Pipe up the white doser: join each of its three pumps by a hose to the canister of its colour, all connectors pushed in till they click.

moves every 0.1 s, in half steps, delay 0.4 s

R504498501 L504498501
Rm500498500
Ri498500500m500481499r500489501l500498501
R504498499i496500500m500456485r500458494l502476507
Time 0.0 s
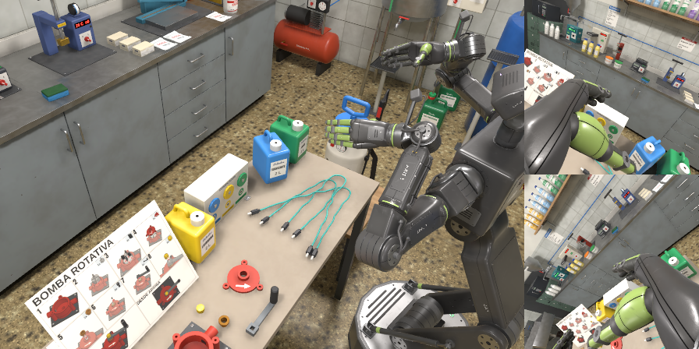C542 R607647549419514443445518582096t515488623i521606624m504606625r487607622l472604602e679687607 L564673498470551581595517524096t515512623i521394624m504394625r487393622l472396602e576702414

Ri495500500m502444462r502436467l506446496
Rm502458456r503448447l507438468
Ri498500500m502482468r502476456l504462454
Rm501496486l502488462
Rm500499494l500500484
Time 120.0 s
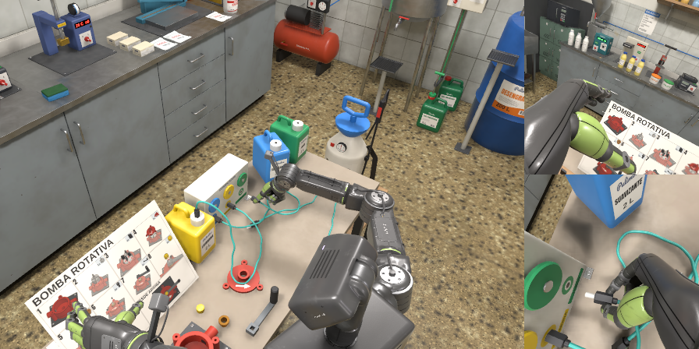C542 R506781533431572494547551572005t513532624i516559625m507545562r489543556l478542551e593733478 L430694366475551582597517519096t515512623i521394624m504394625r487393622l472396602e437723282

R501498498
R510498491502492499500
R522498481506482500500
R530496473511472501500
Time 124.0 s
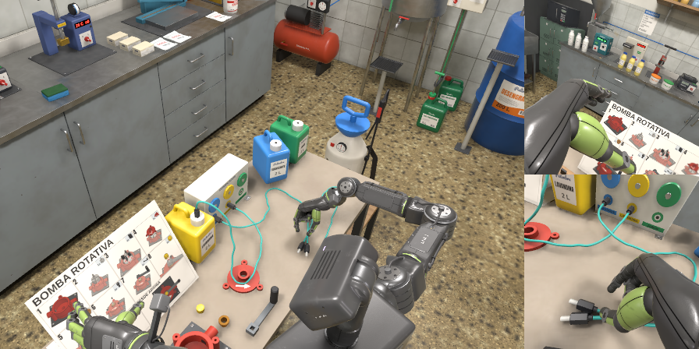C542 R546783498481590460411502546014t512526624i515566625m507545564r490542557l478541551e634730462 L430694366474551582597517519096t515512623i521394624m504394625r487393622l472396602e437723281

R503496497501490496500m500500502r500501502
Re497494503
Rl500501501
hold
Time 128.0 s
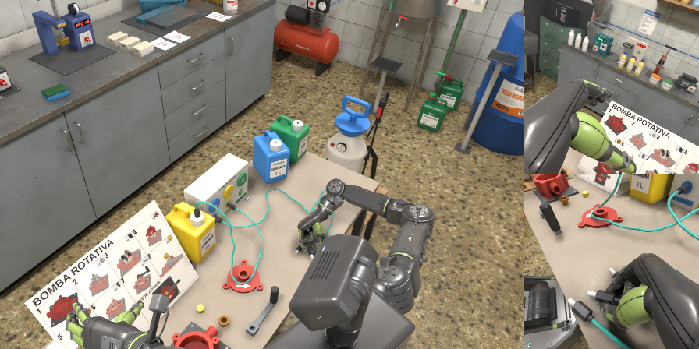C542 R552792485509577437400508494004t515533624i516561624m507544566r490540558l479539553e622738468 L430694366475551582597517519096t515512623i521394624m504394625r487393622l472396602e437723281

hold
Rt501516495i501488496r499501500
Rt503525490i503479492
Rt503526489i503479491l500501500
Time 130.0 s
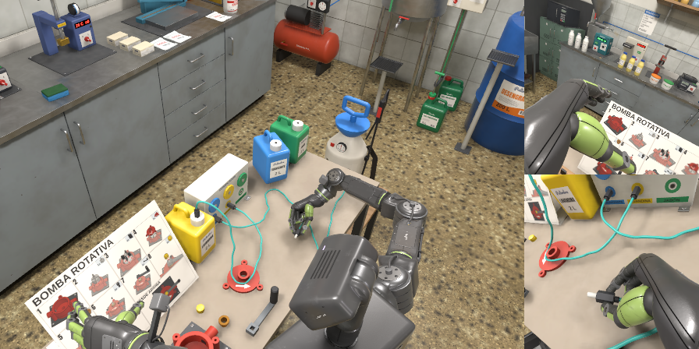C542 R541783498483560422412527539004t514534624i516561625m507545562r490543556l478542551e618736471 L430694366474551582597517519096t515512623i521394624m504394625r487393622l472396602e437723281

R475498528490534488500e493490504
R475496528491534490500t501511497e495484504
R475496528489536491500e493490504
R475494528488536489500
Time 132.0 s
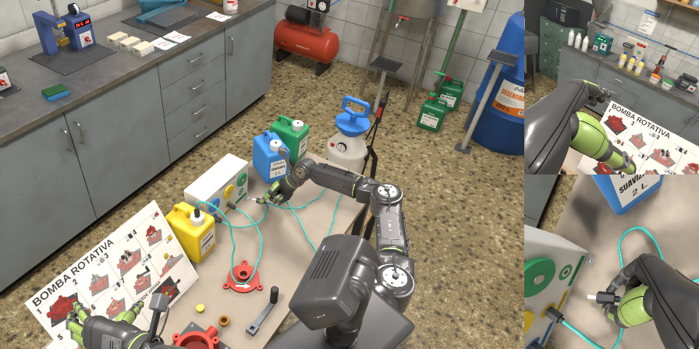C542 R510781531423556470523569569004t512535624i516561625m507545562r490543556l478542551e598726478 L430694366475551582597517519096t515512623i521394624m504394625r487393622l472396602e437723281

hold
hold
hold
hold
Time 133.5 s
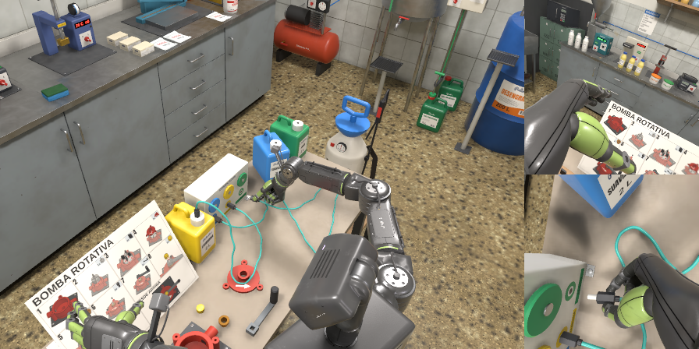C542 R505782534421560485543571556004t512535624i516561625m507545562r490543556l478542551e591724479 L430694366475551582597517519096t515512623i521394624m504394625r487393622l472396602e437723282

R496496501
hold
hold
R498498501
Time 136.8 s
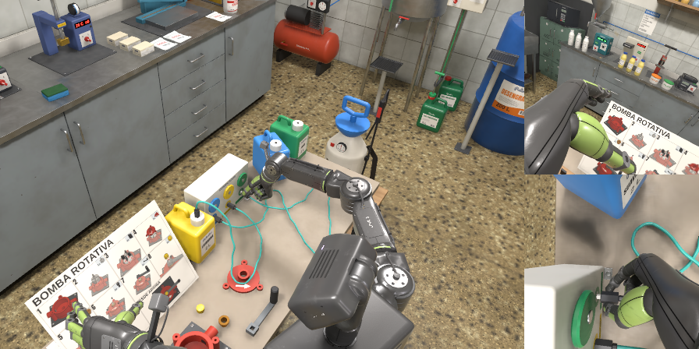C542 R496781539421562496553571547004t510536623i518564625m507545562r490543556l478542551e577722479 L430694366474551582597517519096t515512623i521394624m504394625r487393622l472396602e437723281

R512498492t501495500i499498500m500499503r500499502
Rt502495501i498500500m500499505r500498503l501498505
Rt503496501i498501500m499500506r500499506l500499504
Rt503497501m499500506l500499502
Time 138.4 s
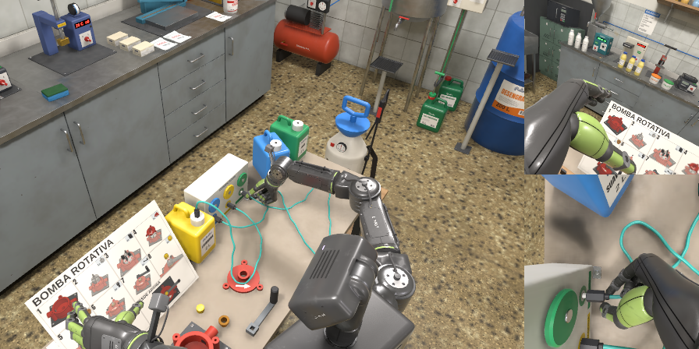C542 R500782536422562496553571547004t515533624i516560626m506544574r490540566l479539560e583722479 L430694366475551582597517519096t515512623i521394624m504394625r487393622l472396602e437723281

Rt501507497i502489497m500500497r500500497l500500497
Rt501507498m500500497l501500497
R500496500t501508498i501491497m500500497r500500497
R487492506t502508498i501491497m500500497r500500497l501501498
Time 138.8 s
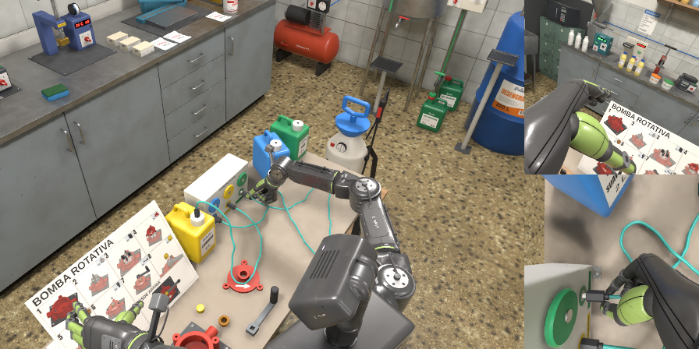C542 R500782536422562496553571547001t515535624i516559626m506544575r490540566l479539560e583722479 L430694366475551582597517519096t515512623i521394624m504394625r487393622l472396602e437723281

R476490509t502509497i501490496m500500497l500500498
R467490510t503511497i502487496m500500497r500500497l500500498
R464488511t505511496i503484494m500500497r500500497l500500498
R463488509t505511496i503482493m500500497l500501498
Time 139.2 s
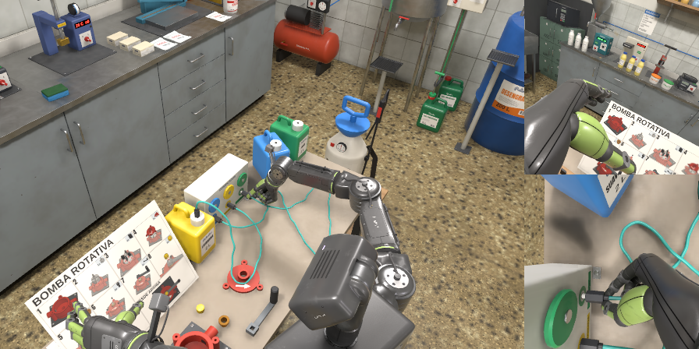C542 R500782536422562496553571547000t514537624i516556625m506544571r490540563l479539557e583722479 L430694366475551582597517519096t515512623i521394624m504394625r487393622l472396602e437723281

R461488509t506505499i503486496m500500497r500501498l500501498
R461486509t506501500i502489497m500500499r500502500l500501500
R462484507t506501500m500500501l500500501
R472490504t507503500i502484495m500500502r500501502
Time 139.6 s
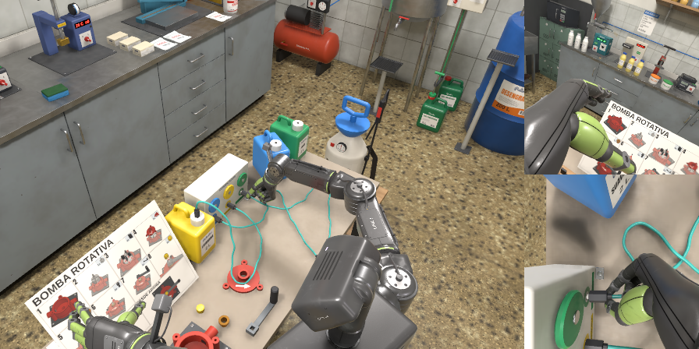C542 R499781537423563495555570545000t510541622i515559626m506544567r490540559l479540554e578723479 L431693365475551582597517519096t515512623i521394624m504394625r487393622l472396602e437723282

R478492502t510503501i503482495
R479494500t511505500i503480494
R477496498
Rt511506499i504478493m500500499r500500499
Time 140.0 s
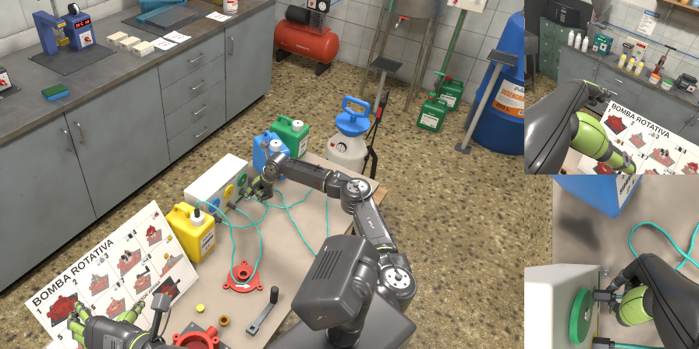C542 R496780538423563496555570546000t505542621i515564627m507544566r490542559l478541553e576722479 L430694366474551582597517519096t515512623i521394624m504394625r487393622l472396602e437723281

Rt511507498i504477492m500500498r500500498l500500499
Rt511508498i504475492
R477496500t511509498i504474491m500500498r499501498l500501499
Rt512511498i505474491l500501499
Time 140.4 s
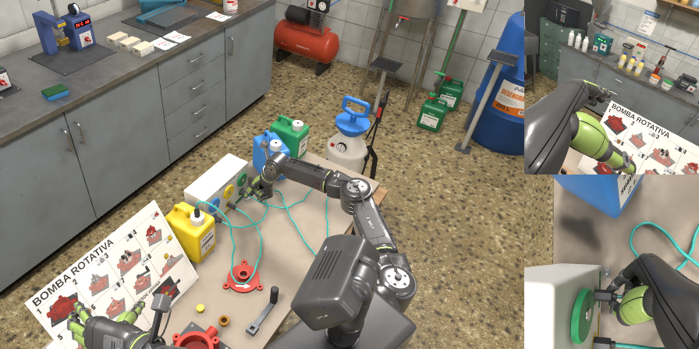C542 R496780538422563496554570546000t505542621i515564627m507544567r490542560l478540554e576722479 L431694366474551582597517519096t515512623i521394624m504394625r487393622l472396602e437723281

Rt512512497i505473490m500501498r500501498
hold
hold
hold
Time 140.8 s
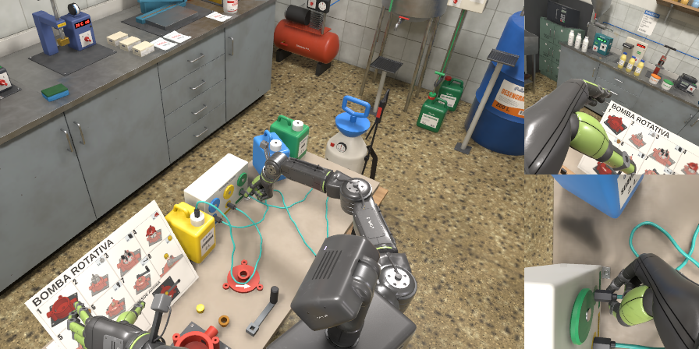C542 R496780538422563496554570546000t505542621i515564627m507544565r490542558l478541553e576723479 L431694366474551582597517519096t515512623i521394624m504394625r487393622l472396602e437723281

hold
Rl501500499
hold
hold
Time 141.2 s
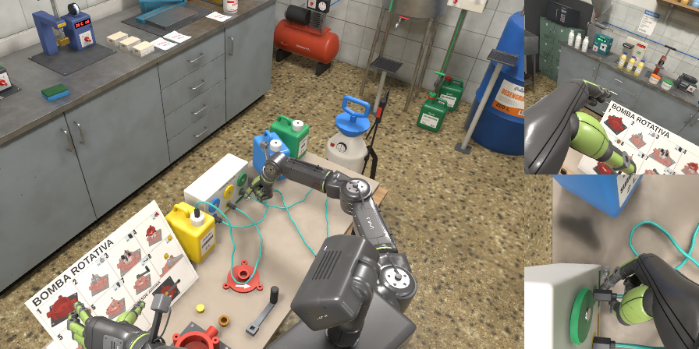C542 R496780538423563496555570545000t505543621i527561627m507545563r490543556l478541552e575723479 L431694366474551582597517519096t515512623i521394624m504394625r487393622l472396602e437723281

hold
hold
hold
hold
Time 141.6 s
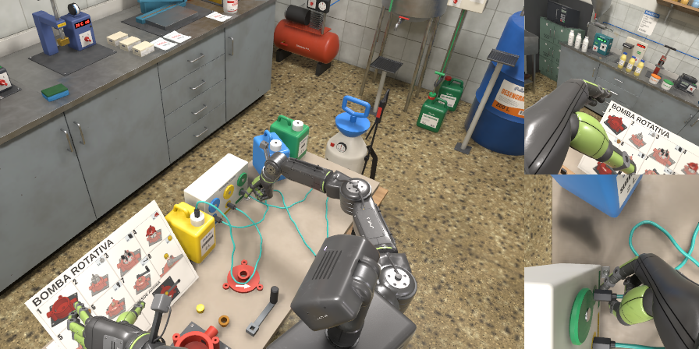C542 R496780538423563496555570545000t505543621i527561627m507545563r490543556l478541551e575723479 L431694366474551582597517519096t515512623i521394624m504394625r487393622l472396602e437723281

R481494499t511510497m500500499
R501498496t505505499i494487496
R518504491t500499500i500501500m500500501
R520504490t499498500i501502500m500500501
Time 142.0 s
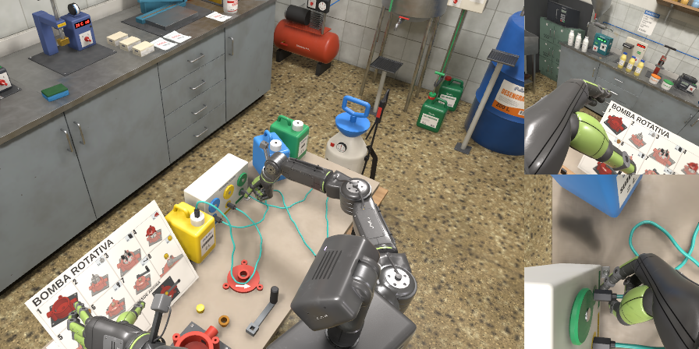C542 R496780538423563496555570545000t505543621i527561627m507545563r490543556l479541551e575723479 L431694366474551582597517519096t515512623i521394624m504394625r487393622l472396602e437723281

R519496492t498496500i503504500
R529476498t502487501i499511499m500499503r500499502l500499501e525484501
R544458500t506486502i495508499m500499506r500497504l500499503e540474501
R557440496502494501500t508488503i491504499m500498507r500498506l501497504
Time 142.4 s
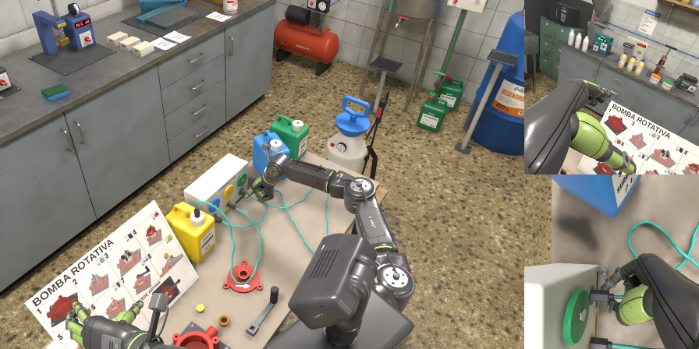C542 R497781537422562496553571546000t506542622i526562627m507545563r490543556l479541551e579722479 L429694366474551582597517519096t515512623i521394624m504394625r487393622l472396602e437723281

R561430486506486500500t506494502m500500506r500499504l500499505
R548438471513478500500t504497501i494498499m500500505
R530448460517470501500r500500502l500500503
R516458456519468501500i497499499
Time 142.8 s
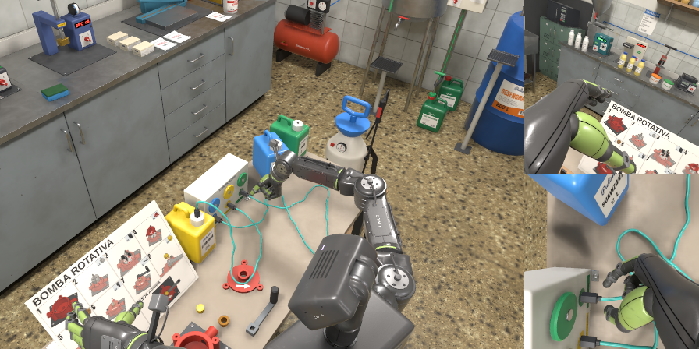C542 R505775536421562496553571547013t509530623i524571626m507544568r490541559l478540553e586719479 L430694366475551582597517519096t515512623i521394624m504394625r487393622l472396602e437723281

R507466454520468503500t501499500r500500502l501500502
R506470455518468503500i499500500r500500502
R506470455517468501500r500500502
R506470455519468501500
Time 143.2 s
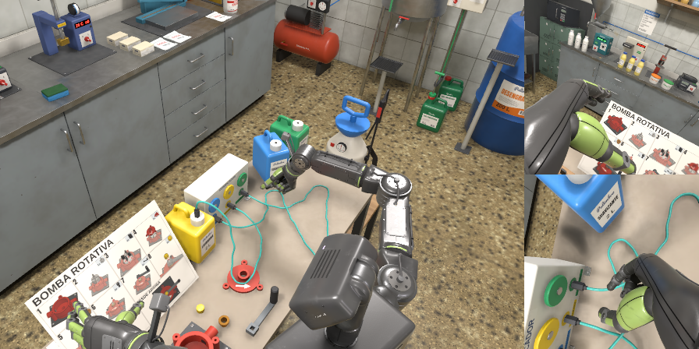C542 R513764531422562489544566561016t514526624i517569626m507544573r490540562l478539557e602715477 L430694366475551582597517519096t515512623i521394624m504394625r487393622l472396602e437723282

R507472454520468503500e535494486
R507474454518468503500
R506474455517468501500
R506476455517468501500
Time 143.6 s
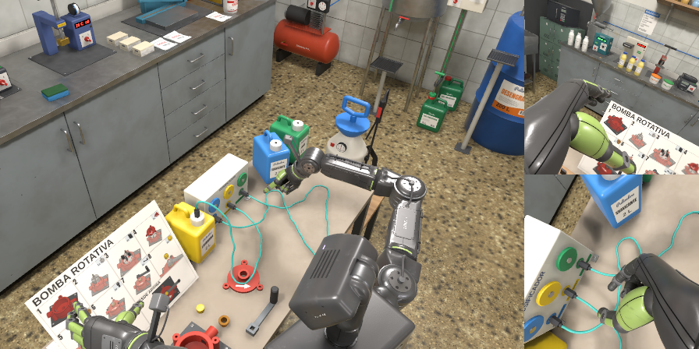C542 R515756519426564479525555580017t515525624i515569625m507544574r490540565l479539559e611715474 L430694366475551582597517519096t515512623i521394624m504394625r487393622l472396602e437723282

R506478455517468501500
R506480455518468503500
R506480455520468503500
R506480455519468501500
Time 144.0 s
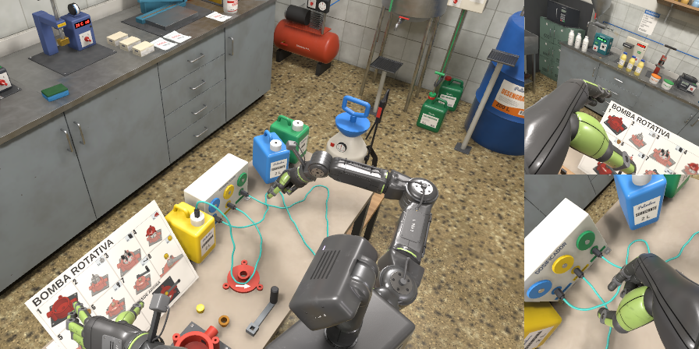C542 R516751509432567471503542590017t515525624i515569625m507544574r490540565l479539559e618714471 L430694366475551582597517519096t515512623i521394624m504394625r487393622l472396602e437723281

R506480455517468501500
R506482455518468503500
R503484453518466503500
R506484455519468501500
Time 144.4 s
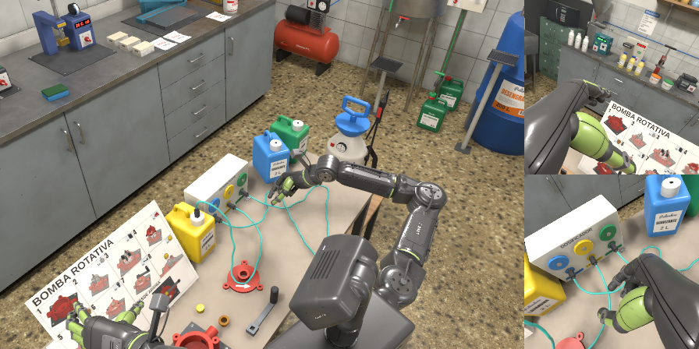C542 R518747498439571465480529594017t515525624i515569625m507544574r490540565l479539559e624715468 L430694366475551582597517519096t515512623i521394624m504394625r487393622l472396602e437723281

R506484455519468501500
R504484455517468501500
R504486457515470502500
R504486463513476502500
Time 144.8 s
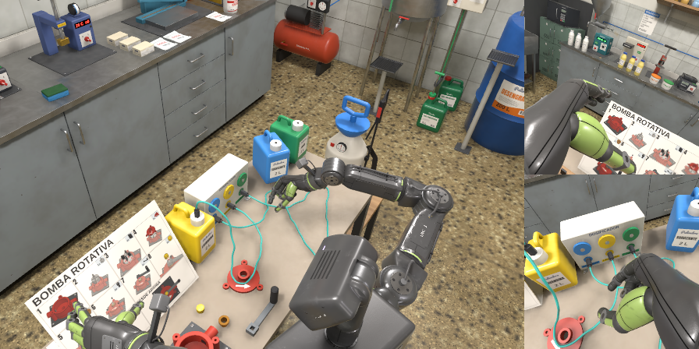C542 R519743488447576461457516589017t515525624i515569625m507544574r490540565l479539559e627716466 L430694366475551582597517519096t515512623i521394624m504394625r487393622l472396602e437723281

R502490472511482501500
R502494485506488500500
hold
hold
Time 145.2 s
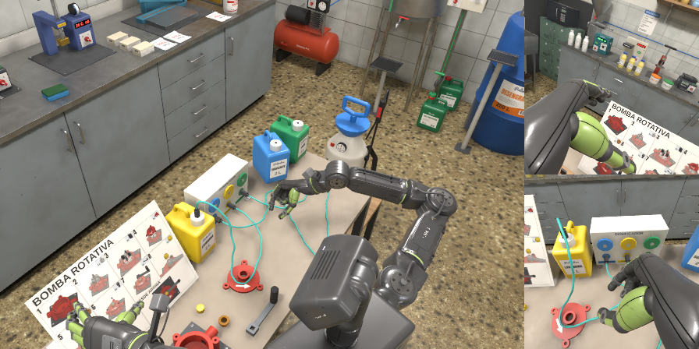C542 R520740478456581461438504578017t515525624i515569625m507544574r490540565l479539559e630717465 L430694366475551582597517519096t515512623i521394624m504394625r487393622l472396602e437723281

R500500500
hold
B500497501
B500491502
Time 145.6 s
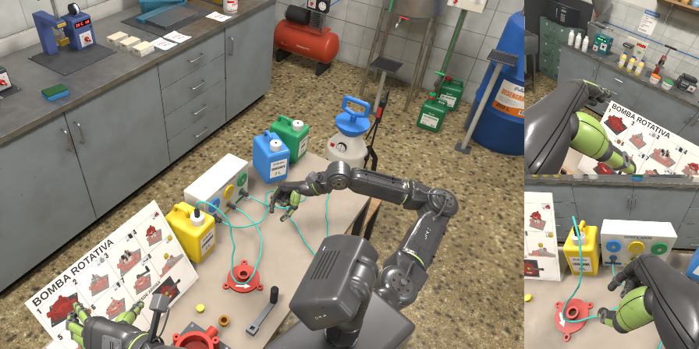C542 R520739476458582461432501573017t515525624i515569625m507544574r490540565l479539559e630717464 L430694366475551582597517519096t515512623i521394624m504394625r487393622l472396602e437723281

B500484504
B501477505
B501471507
B501466509
B501461510
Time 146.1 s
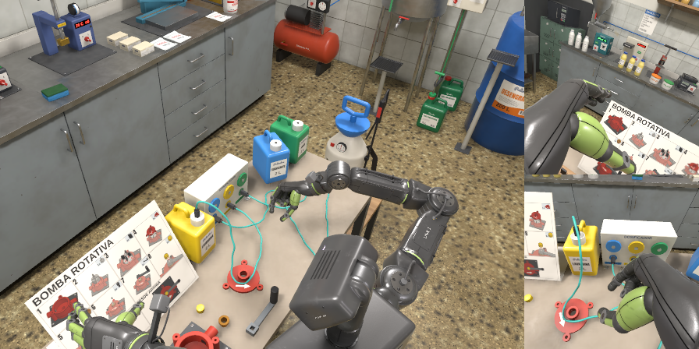C542 R520739476459582461432501573017t515525624i515569625m507544574r490540565l479539559e631717466 L430694366474551582597517520096t515512623i521394624m504394625r487393622l472396602e439723282

B502455511
B502451512
B502447513
B502443514
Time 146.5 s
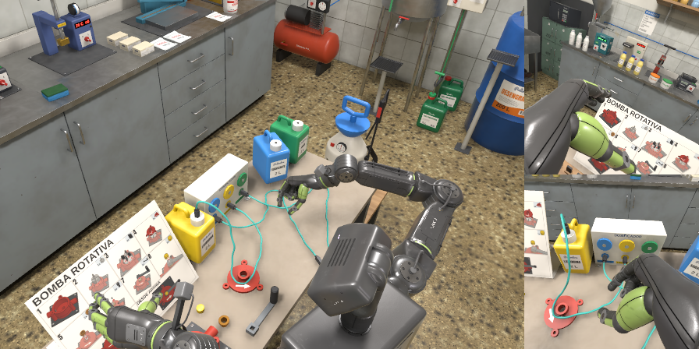C542 R528740484459582460431501572017t515525624i515569625m507544574r490540565l479539559e638717475 L440694372473551581596517522096t515512623i521394624m504394625r487393622l472396602e450723288

B502439515
B502437515
B502435515
B503434516
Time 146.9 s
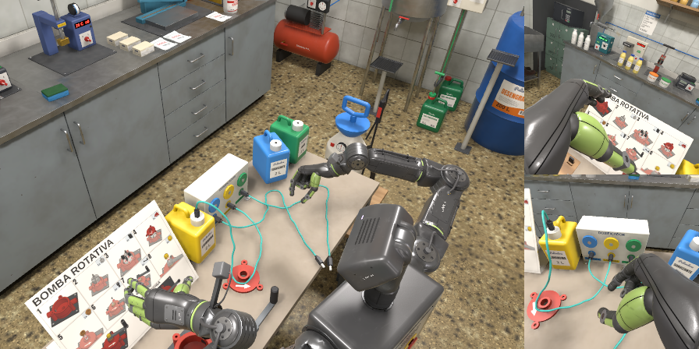C542 R539739497461582458428501569017t515525624i515569625m507544574r490540565l479539559e649717493 L455694382470551580595517525096t515512623i521394624m504394625r487393622l472396602e468723299

B503433517
B503433517
B502434516
B502435516
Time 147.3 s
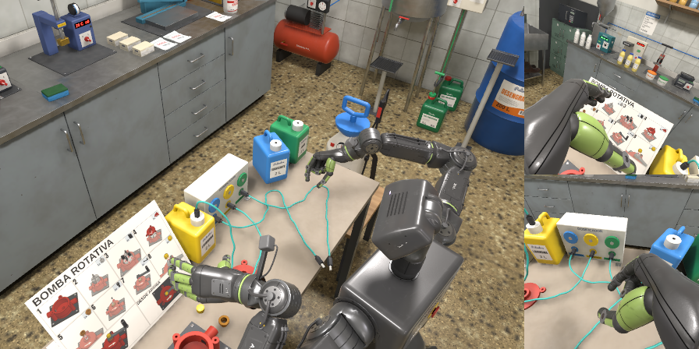C542 R553739516463582457425501566017t515525624i515569625m507544574r490540565l479539559e663717516 L475694397466551579594517529096t515512623i521394624m504394625r487393622l472396602e491723314

B502436516
B502439515
B502442514
B502446513
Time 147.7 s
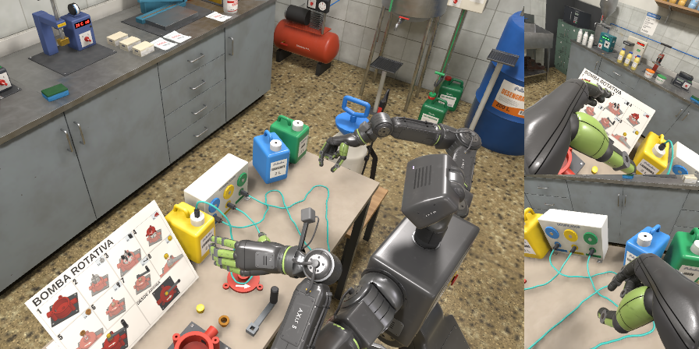C542 R566740536465582455422501562017t515525624i515569625m507544574r490540565l479539559e677717542 L494694413462551577592517534096t515512623i521394624m504394625r487393622l472396602e515723331

B502450512
B502454511
B502459510
B501465509
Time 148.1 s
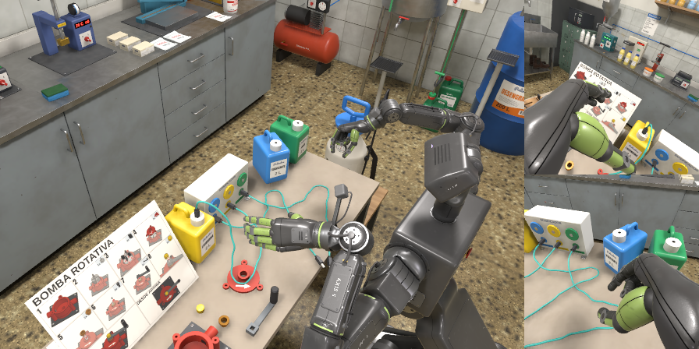C542 R578740555467582453419501558017t515525624i515569625m507544574r490540565l479539559e688717566 L512694429458551575591517539096t515512623i521394624m504394625r487393622l472396602e536723348

B501471507
B501476506
B500482504
B500489503
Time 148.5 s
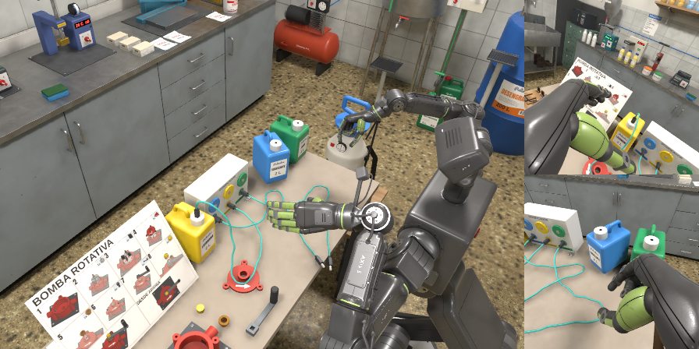C542 R586740570469582452417501555017t515525624i515569625m507544574r490540565l479539559e696717585 L525694442456551573589517542096t515512623i521394624m504394625r487393622l472396602e552723361

hold
hold
hold
hold
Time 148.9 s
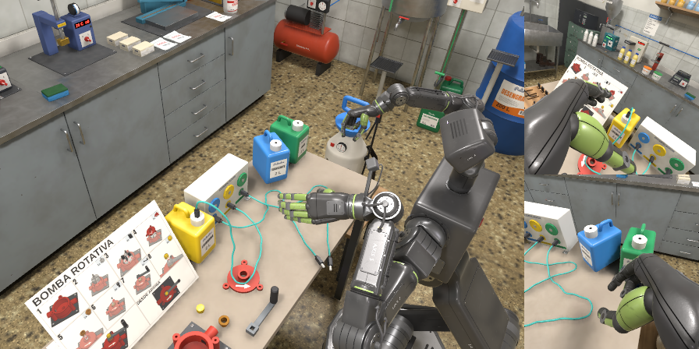C542 R590740578470582451416501554017t515525624i515569625m507544574r490540565l479539559e700717595 L531694449454551573588517543096t515512623i521394624m504394625r487393622l472396602e560723369

hold
hold
R489502476502492499500
R477504448504486499500
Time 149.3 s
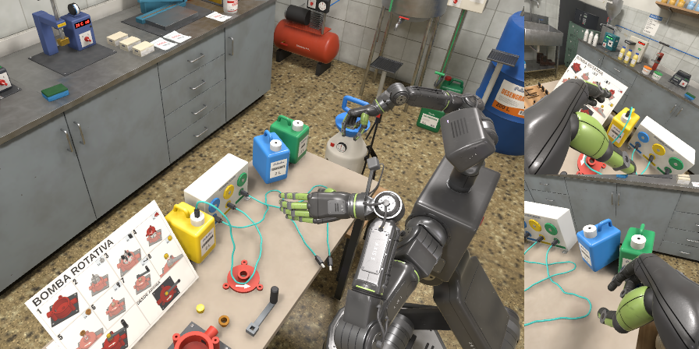C542 R590739578470582451416501554017t515525624i515569625m507544574r490540565l479539559e700717596 L531694449454551573588517544096t515512623i521394624m504394625r487393622l472396602e560723369

R466506425504480499500
R460508414506476498500
R459510408506474498500
R458510406506472498500e417474508
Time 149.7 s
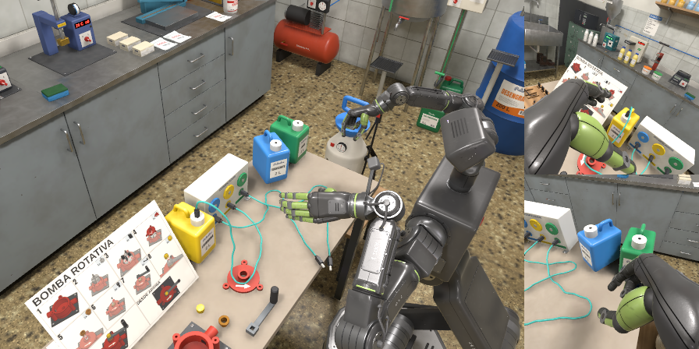C542 R590740576471582451414501552017t515525624i515569625m507544574r490540565l479539559e698717596 L532694449454551573588517544096t515512623i521394624m504394625r487393622l472396602e560723369

R458510406506472498500
R458510406506474498500
R460510405506474498500
R460508405506474498500e401480483
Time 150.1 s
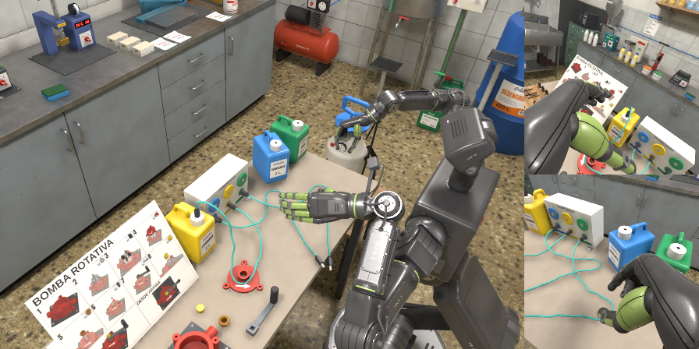C542 R581742559481585451407500536017t515525624i515569625m507544574r490540565l479539559e685713600 L531694449454551573588517544096t515512623i521394624m504394625r487393622l472396602e561723369

R460508407506474498500e401480475
R460510407506474498500e401484466
R460510407506474498500e401490460
R460508405506474498500e403494453
